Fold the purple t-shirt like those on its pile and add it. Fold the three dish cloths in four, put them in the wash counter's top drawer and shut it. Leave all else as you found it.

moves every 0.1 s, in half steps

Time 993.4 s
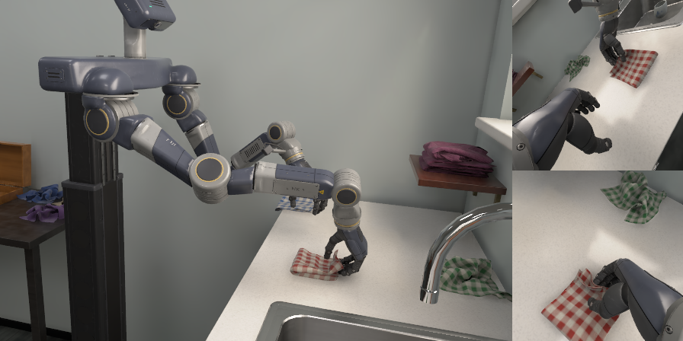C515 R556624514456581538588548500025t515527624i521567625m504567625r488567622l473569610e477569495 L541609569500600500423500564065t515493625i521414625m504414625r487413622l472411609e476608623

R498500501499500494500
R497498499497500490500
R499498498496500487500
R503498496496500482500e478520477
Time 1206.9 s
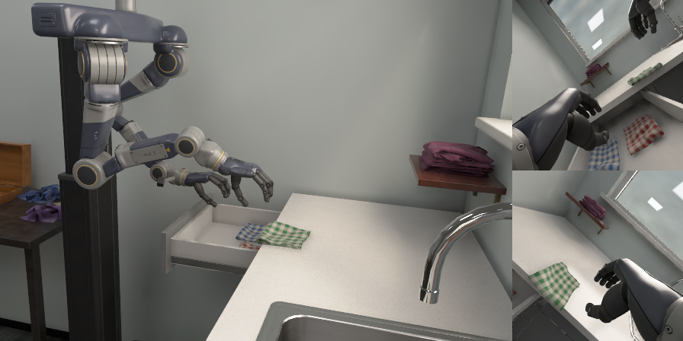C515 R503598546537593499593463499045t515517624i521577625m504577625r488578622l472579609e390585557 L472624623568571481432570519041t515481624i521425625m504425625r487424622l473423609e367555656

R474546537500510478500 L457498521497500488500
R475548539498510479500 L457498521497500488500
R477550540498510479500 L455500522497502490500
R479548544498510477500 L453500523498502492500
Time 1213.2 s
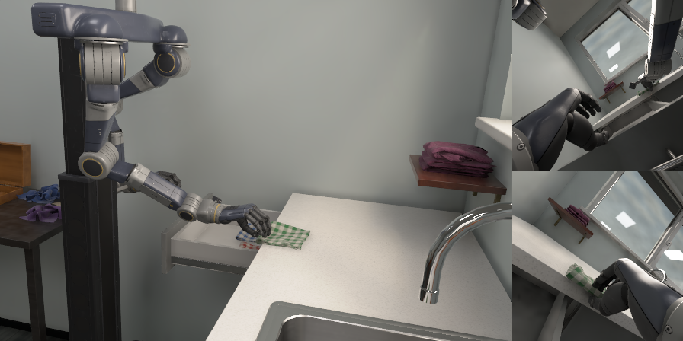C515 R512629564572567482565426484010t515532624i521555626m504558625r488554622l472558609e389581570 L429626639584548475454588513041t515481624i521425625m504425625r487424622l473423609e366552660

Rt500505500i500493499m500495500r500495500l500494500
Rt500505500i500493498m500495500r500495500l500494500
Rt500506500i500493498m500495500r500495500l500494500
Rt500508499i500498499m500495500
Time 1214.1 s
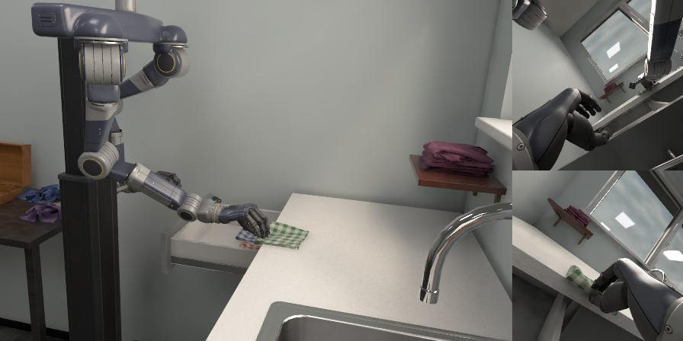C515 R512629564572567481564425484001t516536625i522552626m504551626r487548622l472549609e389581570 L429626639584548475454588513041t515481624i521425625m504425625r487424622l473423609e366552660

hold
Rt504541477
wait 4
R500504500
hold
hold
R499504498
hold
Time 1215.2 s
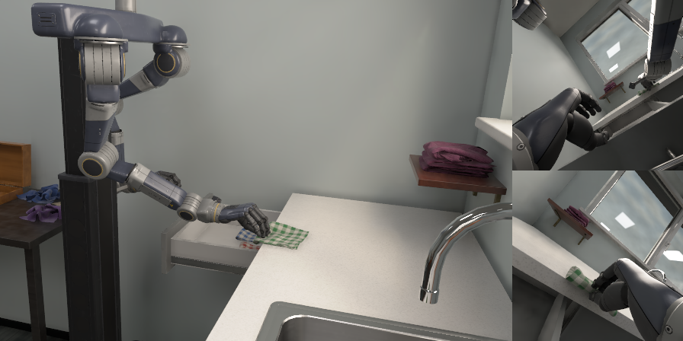C515 R512629564572566481564425484000t517538625i522553626m504552625r487547622l472549609e389581570 L429626639584548475454588513041t515481624i521425625m504425625r487424622l473423609e366552660

hold
R500502500
hold
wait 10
Re502496508
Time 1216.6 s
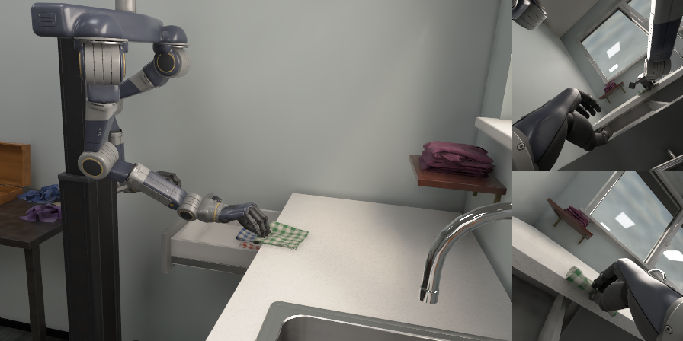C515 R512628564572566481564425484000t517538625i522553626m504552625r487547622l472549609e388581570 L429626639584548475454588513041t515481624i521425625m504425625r487424622l473423609e366552660

Re506490526
Re509484540
Re512482543
Re514482542
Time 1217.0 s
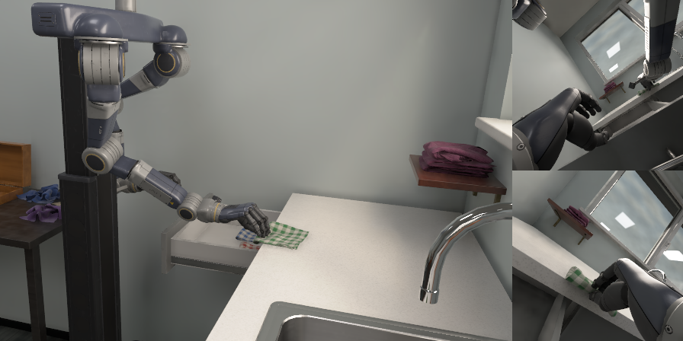C515 R512628564572566481564425484000t517538625i522553626m504552625r487547622l472549609e390578577 L429626639584548475454588513041t515481624i521425625m504425625r487424622l473423609e366552660

Re516480541
Re520478541
Re522478540
Re526476539
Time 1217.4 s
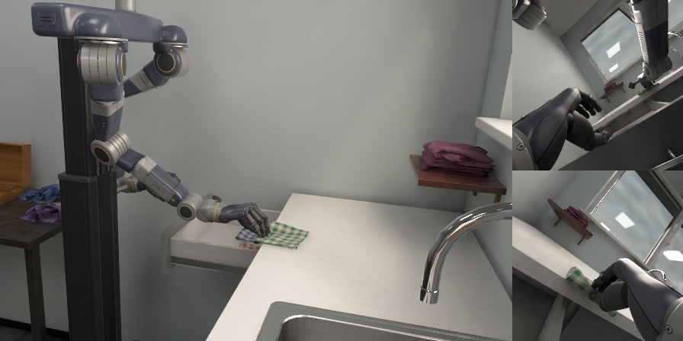C515 R512628564572566481564425484000t517538625i522553626m504552625r487547622l472549609e394573586 L429626639584548475454588513041t515481624i521425625m504425625r487424622l473423609e366552660

Re528474540
Re532474538
Re535472536
Re541470533
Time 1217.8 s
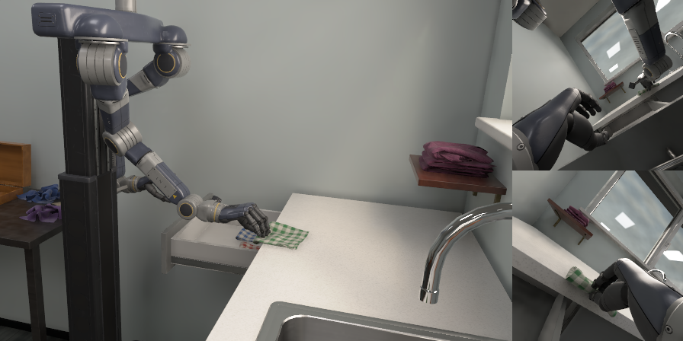C515 R512628564572566481564425484000t517538625i522553626m504552625r487547622l472549609e400567594 L429626639584548475454588513041t515481624i521425625m504425625r487424622l473423609e366552660

Re546468531
Re552466528
Re557464526
Re560464522
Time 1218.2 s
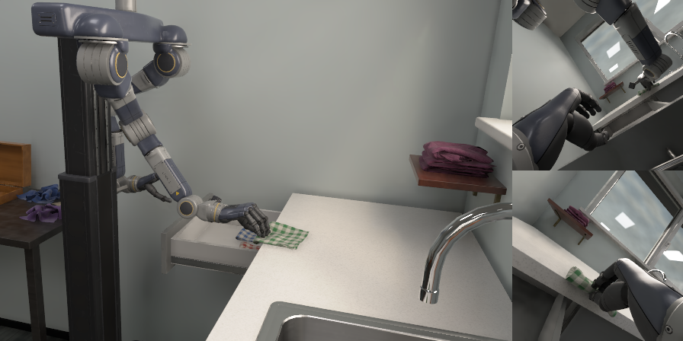C515 R512628564572566481564425484000t517538625i522553626m504552625r487547622l472549609e411560601 L429626639584548475454588513041t515481624i521425625m504425625r487424622l473423609e366552660

Re558468514
R499502498e542476508
R497500499e522486505
R497496499
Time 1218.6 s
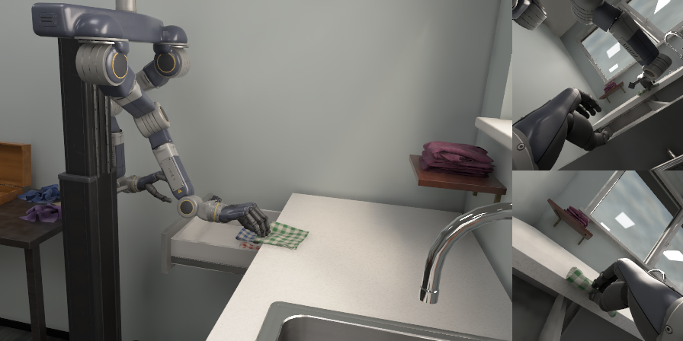C515 R512628565572566481564425484000t517538625i522553626m504551625r487547622l472549609e420555603 L429626639584548475454588513041t515481624i521425625m504425625r487424622l473423609e366552660

R499492498 L499500498
R499488498
R497484499501500502500 L499500498501500497500
R497480499
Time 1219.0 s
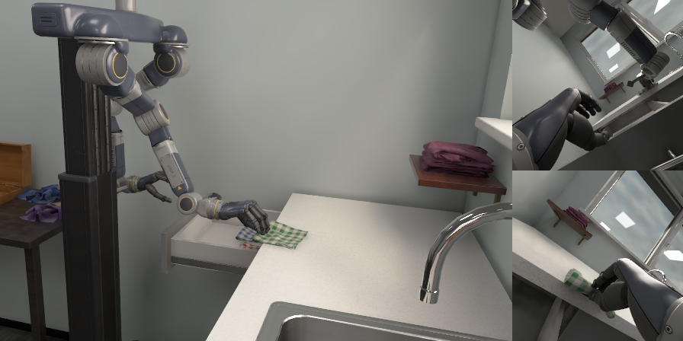C515 R511626565572567482565426483000t517538624i522553626m504551625r487547622l472549609e419553605 L429626639585547475455588513041t515481624i521425625m504425625r487424622l473423609e367552660

R496476500 L499500498500500500500
R496474500501500502500
R494472501
R491468500e490476516
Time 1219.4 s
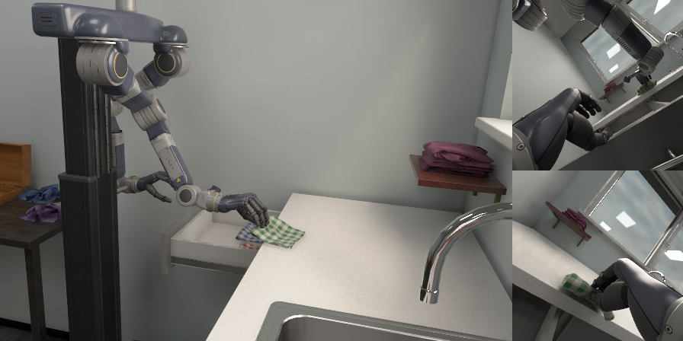C515 R510620565571568482566427483000t517538624i522553626m504551625r487547622l472549609e416549607 L429626639585547475455588513041t515481624i521425625m504425625r487424622l473423609e367552660

R489464501501498502500e486476516
R487460502501494502500e474480515
R483458502501494502500e469484513
R479460503501494502500e466484512
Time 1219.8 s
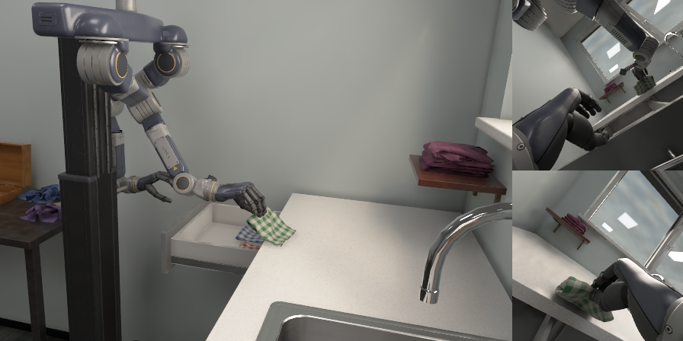C515 R508612566571569485567428485000t517538624i522553626m504551625r487547622l472549609e411545611 L429626639585547475455588513041t515481624i521425625m504425625r487424622l473423609e367552660

R480464505500492500500e467488510
R480470505500490500500e469494504
R479480503501488502500e467502501
R478486504500482500500e463518492
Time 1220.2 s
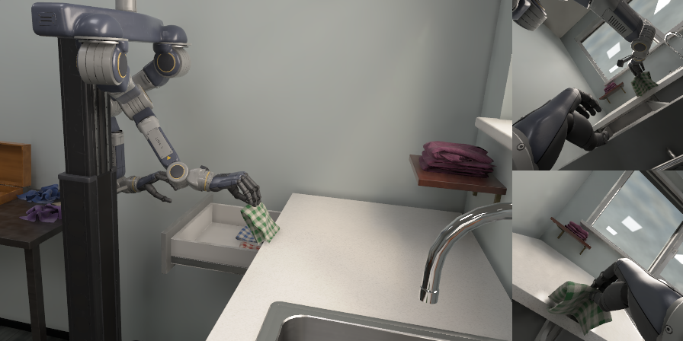C515 R503605567571570490569428490000t517538624i522553626m504551625r487547622l472549609e404543612 L429626639585547475455588513041t515481624i521425625m504425625r487424622l473423609e367552660

R478490504500476500500e465526488
R478490504500474500500e479522488
R477492502500476500500e485520487
R478494504502476499500e495516489
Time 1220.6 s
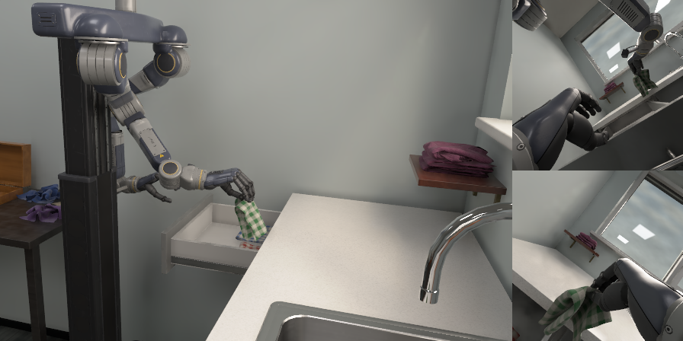C515 R498603569572570503570428503000t517538624i522553626m504551625r487547622l472549609e398548610 L429626639585547475455588513041t515481624i521425625m504425625r487424622l473423609e367552660

R477494507502474499500e503516492
R477496507500474500500e502518490
R477496507500474500500e501520488
R477496507500474500500e495524485
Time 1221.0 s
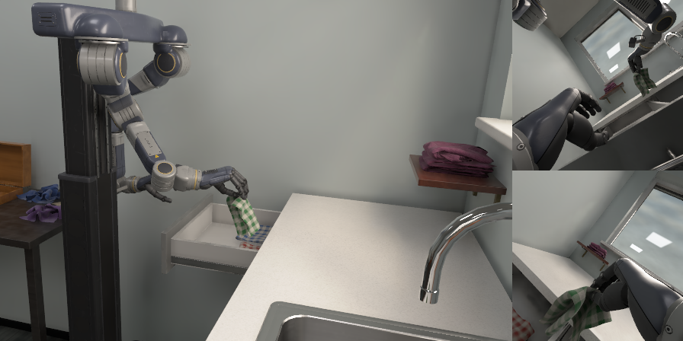C515 R493602571570569517568428516000t517538624i522553626m504551625r487547622l472549609e398552607 L429626639585547475455588513041t515481624i521425625m504425625r487424622l473423609e367552660

R478498506500476500500e488530479
R478498509500476500500e489528478
R478500509501474502500e500524482
R478502511501474502500e501524479
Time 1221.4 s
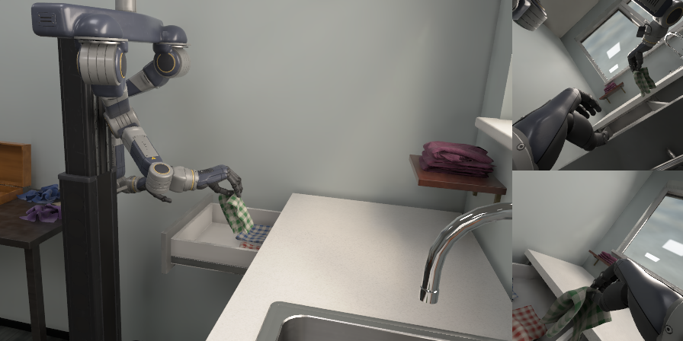C515 R488602574565570530564428529000t517538624i522553626m504551625r487547622l472549609e397557603 L429626639585547475455588513041t515481624i521425625m504425625r487424622l473423609e367552660

R481502511500476500500e493526477
R480502514498474501500e489528477
R478502515498474501500e490526476
R478500515500474500500e490524476 L500498500
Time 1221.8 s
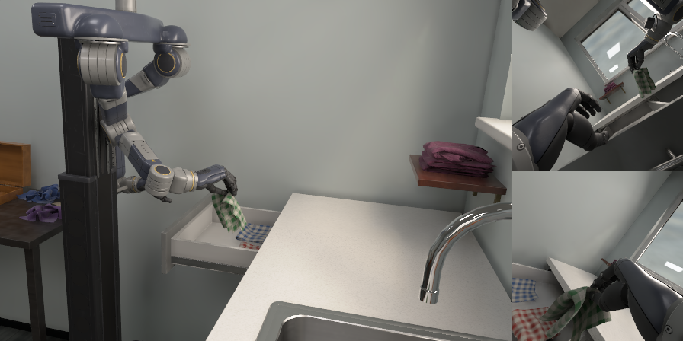C515 R483602577558571541557429541000t517538624i522553626m504551625r487547622l472549609e395563598 L429626639585547475455588513041t515481624i521425625m504425625r487424622l473423609e367552660

R479502517501474502500e492524475
R482504518501476502500
R482504518500476500500
R482504518498474501500
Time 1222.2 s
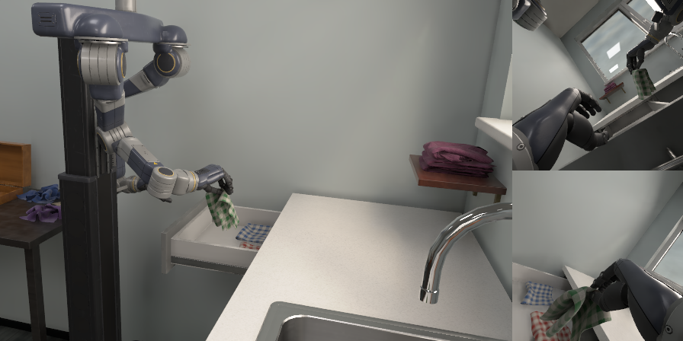C515 R478603582549571551549429551000t517538624i522553626m504551625r487547621l472549609e393568593 L429626639585547475455588513041t515481624i521425625m504425625r487424622l473423609e367552660

R483504520498474501500
R486504520500476500500
R486504522501476502500e501516479
R486504522499478503500
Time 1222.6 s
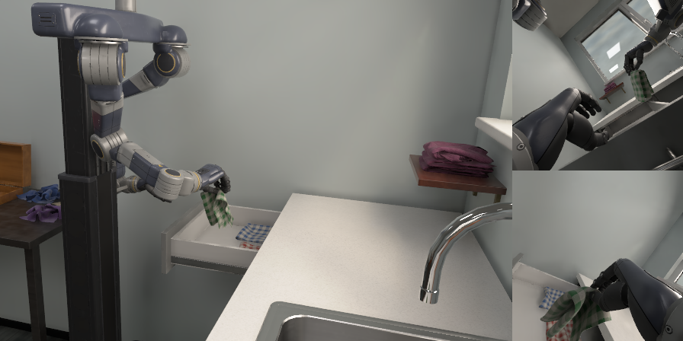C515 R474604587538572559539430560000t517538624i522553626m504551625r487547621l472549609e392572587 L429626639585547475455588513041t515481624i521425625m504425625r487424622l473423609e367552660

R489504523498482501500
R490506525498484501500
R489508528498488501500
R491508531498490501500
